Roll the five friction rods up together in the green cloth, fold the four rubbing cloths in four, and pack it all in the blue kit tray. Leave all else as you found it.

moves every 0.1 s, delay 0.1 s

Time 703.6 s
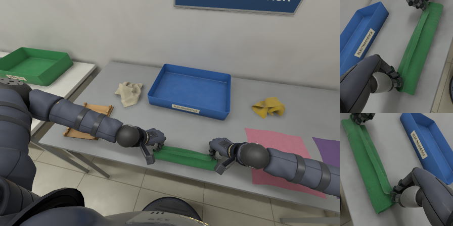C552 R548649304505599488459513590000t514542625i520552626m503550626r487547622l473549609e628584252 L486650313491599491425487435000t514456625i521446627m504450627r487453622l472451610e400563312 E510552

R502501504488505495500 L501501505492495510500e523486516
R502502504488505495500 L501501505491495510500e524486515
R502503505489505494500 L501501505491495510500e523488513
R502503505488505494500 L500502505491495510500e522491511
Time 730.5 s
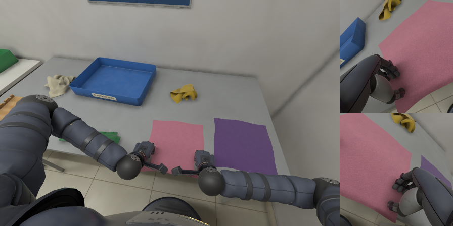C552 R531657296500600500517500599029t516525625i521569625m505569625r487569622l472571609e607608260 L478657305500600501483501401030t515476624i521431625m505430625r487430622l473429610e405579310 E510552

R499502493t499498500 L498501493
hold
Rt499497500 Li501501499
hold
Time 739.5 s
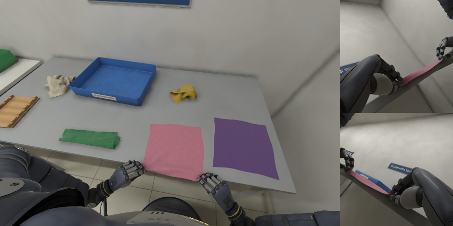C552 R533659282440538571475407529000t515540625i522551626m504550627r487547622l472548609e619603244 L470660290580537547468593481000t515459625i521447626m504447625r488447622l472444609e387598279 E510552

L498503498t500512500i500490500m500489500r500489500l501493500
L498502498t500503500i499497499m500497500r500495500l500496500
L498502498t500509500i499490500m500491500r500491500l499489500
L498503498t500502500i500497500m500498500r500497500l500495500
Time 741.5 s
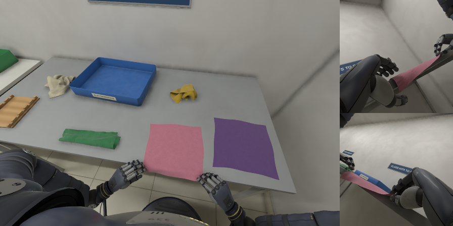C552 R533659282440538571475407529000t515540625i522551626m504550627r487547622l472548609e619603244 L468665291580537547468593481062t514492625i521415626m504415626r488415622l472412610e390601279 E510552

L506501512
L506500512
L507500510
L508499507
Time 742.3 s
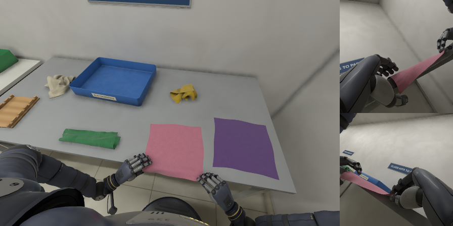C552 R533659282440538571475407529000t515540625i522551626m504550627r487547622l472548609e619603244 L474665297580538547467593481061t515491625i521415626m504415626r488414622l472414610e391601281 E510552

L500493499t500498500m500502500r500506500l500504500
L501494499t500493499i500504500m500503499l500505500
L500496497t500497500m500504500r500502500l500502500
L499497495t500496500i500504500m500505500r500502500l500502500
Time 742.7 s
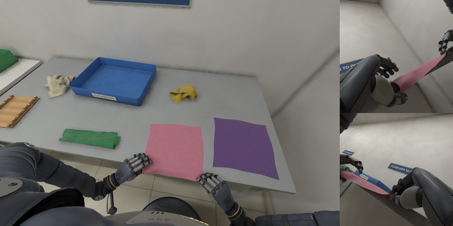C552 R533659282440538571475407529000t515540625i522551626m504550627r487547622l472548609e619603244 L474662297580538547467593481053t515486624i521418625m504418625r488420622l472418610e391599282 E510552

L498498494t500499500i500501500m501500500r500503500l500503500
L498498495t500494500i500503500m500500499r500504500l500504500
L498498495t500498500i500503500m500504500l500501500
L498498495t499496500i500505500r500504500l500503500
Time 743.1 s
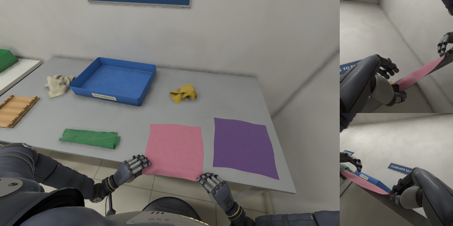C552 R533659282440538571475407529000t515540625i522551626m504550627r487547622l472548609e619603244 L474661295580538547467593481046t516482624i521421625m504421625r488423622l472421610e389599281 E510552

L499498495i500505500m500504501
L499498495t500496500i500505500m500505500r500505500l500503500
L498498494t500499500i500502500m500502500l500504500
L498498494t500495499i500503499m500502499r500504500l500505500
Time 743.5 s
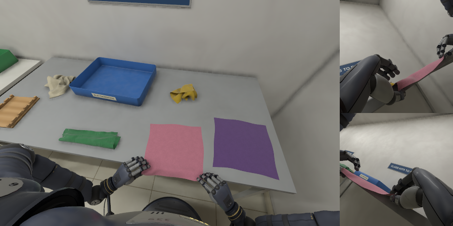C552 R533659282440538571475407529000t515540625i522551626m504550627r487547622l472548609e619603244 L473660292580538547467593481037t515479624i521426625m504427625r488428622l472425610e389598281 E510552

L498498495t500498500i500504500m500504500l500501500
L498498495i500501500m500501500r500503500l500503500
L499498495t501494499i500503500m500502500r500503500l500504500
L499499496t500496500i500505500m500505500r500504500l500505500
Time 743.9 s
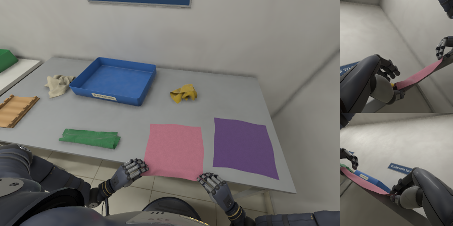C552 R533659282440538571475407529000t515540625i522551626m504550627r487547622l472548609e619603244 L472660290580538547467593481032t515476624i521429625m504429625r488432622l472429610e388598280 E510552

L499499496t500497500m500505500l501504500
L499499496t500498501i500504500m500505500r500504500l501504500
L499498496t500497500i500504500m500505500
L498499497t500496500i500505500m500505500r500503500l500503500
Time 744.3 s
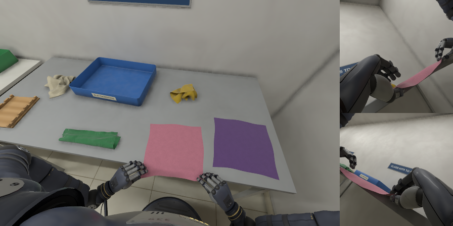C552 R533659282440538571475407529000t515540625i522551626m504550627r487547622l472548609e619603244 L472659288580538547467593481021t515471624i521435625m504435625r488437622l473434610e387597279 E510552

L498500497i500501500m500501500r500504500l500504500
L499500497t500493498i500503499m500501499r500504500l500504500
L499500498t499500500i500501500m500501500
L499500498t500496499i500503500m500502500r500503499l500503500
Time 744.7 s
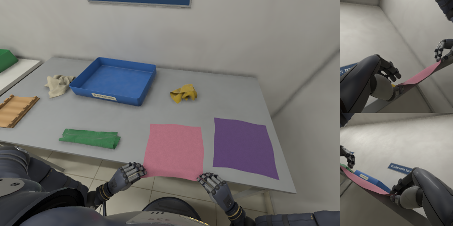C552 R533659282440538571475407529000t515540625i522551626m504550627r487547622l472548609e619603244 L471659287580538547467593481013t515466623i521439625m504438625r488441622l473439610e387597279 E510552

Lt501491497i500505498m500503499
Lt500500501i500501500m499500500r500501500
Lt500498500i500501500m500501500r500501500l500501500
Lt499502502i500501501m500503501r500504500l500506500
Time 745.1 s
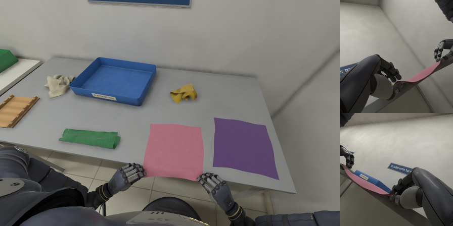C552 R533659282440538571475407529000t515540625i522551626m504550627r487547622l472548609e619603244 L471659287580538547467593481008t515464623i521441625m504440625r488443622l473441610e387597279 E510552

Lt500498501i500503501r500505500
Li500503501m500504500r500505500l500506499
Lt500496500i500505500m500505500r500505500l500506499
Lt500495500i500506500m500505500r500505500
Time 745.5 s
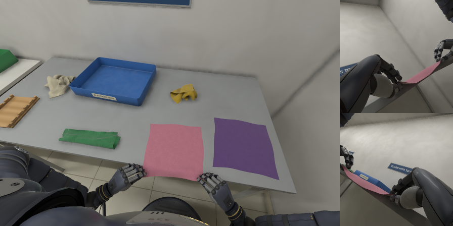C552 R533659282440538571475407529000t515540625i522551626m504550627r487547622l472548609e619603244 L471659287580538547467593481001t515461624i521445626m504445625r488449622l472449609e387597279 E510552

Li500506499m500505500r500504500
Lt500495500i500507498m500505500
Lt500493500m500506500
hold
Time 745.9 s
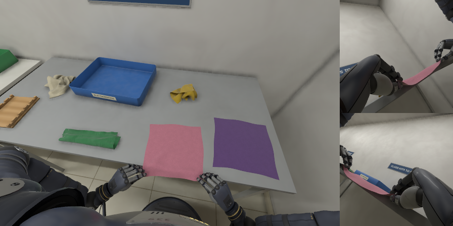C552 R533659282440538571475407529000t515540625i522551626m504550627r487547622l472548609e619603244 L471659287580538547467593481000t514460626i522449626m504450627r488453622l472451609e387597279 E510552

Lt501490496i499505498m500503498
Lt502481493i499510496m501507496
Lt503476491i498513495m501508496
hold
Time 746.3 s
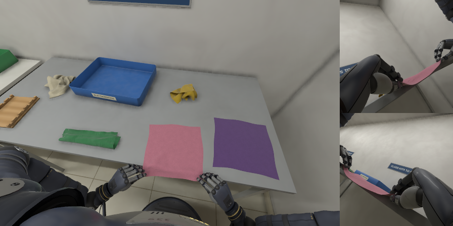C552 R533659282440538571475407529000t515540625i522551626m504550627r487547622l472548609e619603244 L471659287580538547467593481000t514459626i522450626m504450626r488453622l472452609e387597279 E510552

hold
hold
R500494502499500499500 L500494502499500501500
R500488506497500498500 L501488505498500503500
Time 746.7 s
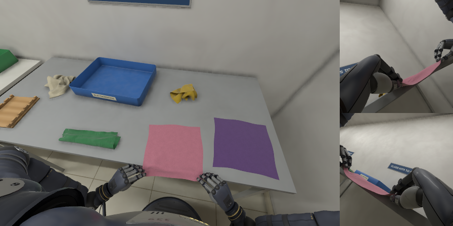C552 R533658282440539570475408529000t515540625i522551626m504550627r487547622l472548609e620602244 L471658287580539547467592480000t514458626i520450626m503450627r488453622l472452609e386596279 E510552

R501483509495500497500 L501482509497500505500
R501480512494500496500 L501479512496499506500
R501478514493500494500 L501478514495499508500
R501479516491500492500 L502479514494498510500
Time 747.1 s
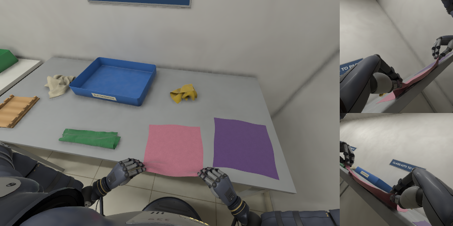C552 R534650287443549567469413537000t515540625i522551626m504551627r487547622l472548609e626594243 L471650292575549545458587475000t514458625i520450626m503450627r488453622l472452609e379585278 E510552

R501481516490501492500 L502481515494498511500
R500483516490501492500 L502483515493498511500
R500485516490501492500 L502485515493498511500
R500487516490501492500 L503487515493497511500
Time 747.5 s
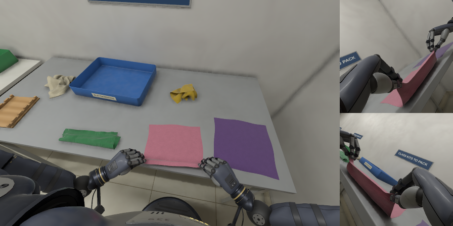C552 R534643294451565558459424550000t515540625i522552626m504551627r487547622l472548609e632584242 L472643299564565541446576464000t514458625i520450626m503450627r488453622l472452609e373574275 E510552

R501488516490501492500e505484504 L503489515493497511500i500513495
R501489516490502492500 L502489516493497510500
R500490517490502492500 L502490516492497510500
R500491517489502492500 L503491515492497511500
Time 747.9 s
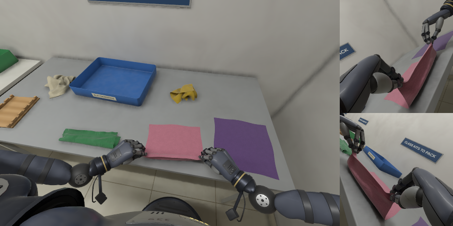C552 R535639301461578549452438562000t515541625i522552626m504551627r487547622l472548609e633578244 L472639305551579535436562454000t516457626i524451625m503451627r488453622l472452609e370567272 E510552

R500491516489502492500 L503491515492497511500t501478492
R500492516489502492500 L502492515492496510500
R500493516489502492500 L502493515492496510500
R500494516489502492500 L503494515492497510500
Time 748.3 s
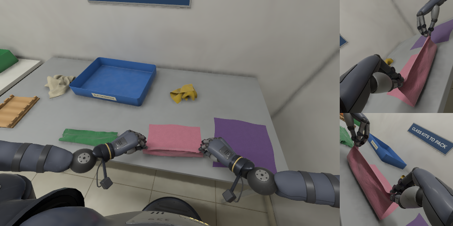C552 R535636307472589536447454571000t515541625i522553626m504552628r487547622l472548609e632571254 L473636311536589528431545444000t516457626i524450626m503451627r488453622l472452609e370564274 E510552

R500496516489502492500e492474533 L503496515492497511500
R501497516489502492500e488472534 L503497515492497511500
R501498516489502492500e486472533 L502499515491496511500e512487527
R500500516489503492500e484472531 L502500515491496510500e514486529
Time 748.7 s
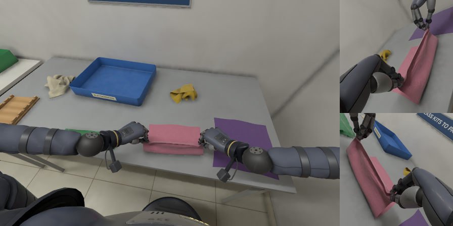C552 R535635314484596522444473579000t515542625i522553626m504552628r487547622l472548609e628560268 L474635318521596517428527436000t516457626i524450626m503451627r488453622l472452609e374560284 E510552

R501501516489503493500 L502501515491496510500e515490526
R500502515489503493500e482478525 L502503514491495510500e516492525
R500503515489504493500e482484522 L502504514491495509500e518493524
R500505515489504493500e482488520 L502505514491495509500e519488525
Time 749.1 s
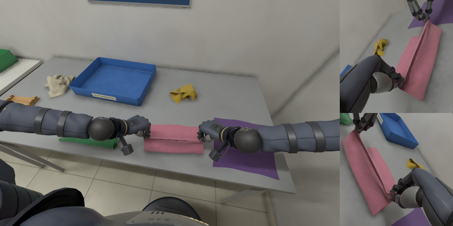C552 R536636320495600506446492584000t515542625i522553626m504552628r487547622l472548609e620551279 L475636324507600505430508429000t516457626i524450626m503451627r488453622l472452609e381556295 E510552

R500506515489503494500e482490519 L502506515490495509500e522488526
R500507516489503494500e479488520 L503507515491495509500
R501507516489503493500e477490520 L503508515491496509500e522495523
R501508517489503493500e478496518 L502508516491496509500e522499520
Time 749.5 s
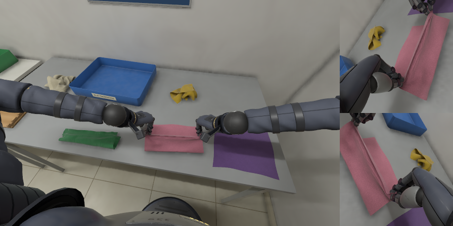C552 R536639326505599490450511586000t515542624i522554626m504552628r487547622l472548609e611546288 L475639330494599491435489425000t516456625i524450626m503451627r488453622l472452609e391552305 E510552

R500508517489504493500e482502515 L502508516490495509500
R501510517489504494500e482507514 L502509517490495509500
R502512518489503494500e481507514 L502511518491495508500
R502514520489503494500e476507516 L502514519491495507500
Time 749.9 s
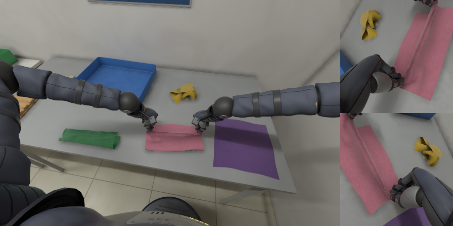C552 R536643334513595473457530585000t515542624i522554626m504553628r487547622l472548609e602548294 L476643337483595476443470424000t516456625i524450626m503451627r488453622l472452609e401550313 E510552

R501515520489504495500 L501516519490495507500
R501515519490504495500 L501516518491495507500
R502513514493502496500 L501513514493496506500
R502509509496501497500 L500509509496498504500
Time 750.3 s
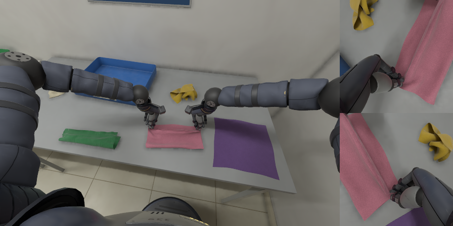C552 R536649341518589459463545581000t515543624i522554626m504553628r487547622l472548609e593553299 L477649344476589462452455425000t516456625i524450626m503451627r488453622l472452609e412552319 E510552

R502504504498501498500 L500504503
L499501500
hold
hold
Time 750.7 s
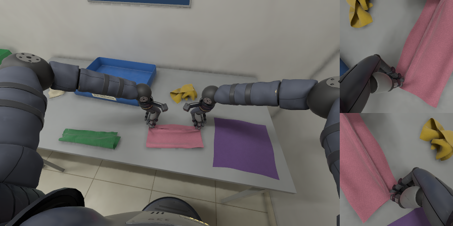C552 R536650342519588457464547581000t515543624i522554626m504553628r487547622l472548609e591554301 L477650345475588460453453425000t516456625i524450626m503451627r488453622l472452609e414553320 E510552

hold
R502503502 L499502502499500501500
R502505503499500499500 L499505503
R502507505498500499500 L499507505498499501500
R502508507497499499500 L499508506498499502500
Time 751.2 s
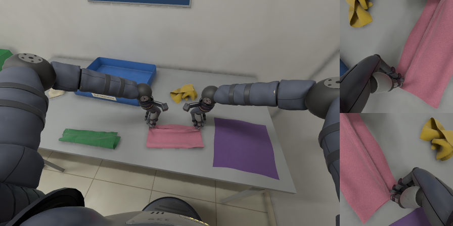C552 R536651343519588456464548580000t515543624i522554626m504553628r487547622l472548609e589556301 L477651346475588459453452426000t516456625i524450626m503451627r488453622l472452609e415554320 E510552

R502509507497499498500 L499509506498500502500
R502509506498500498500 L500509506498500502500
R502507505499500498500 L499507505498500502500
R502505503499500499500 L498505503
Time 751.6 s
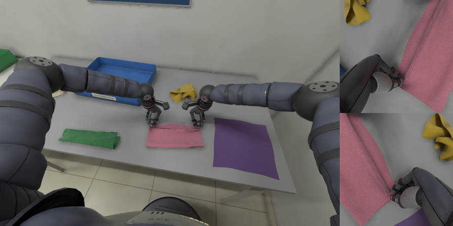C552 R537654346521586453465552578000t515543624i522554626m504553628r487547622l472548609e586560302 L477654348473585455455448427000t516456625i524450626m503451627r488453622l472452609e419557322 E510552

hold
R502501500
hold
hold
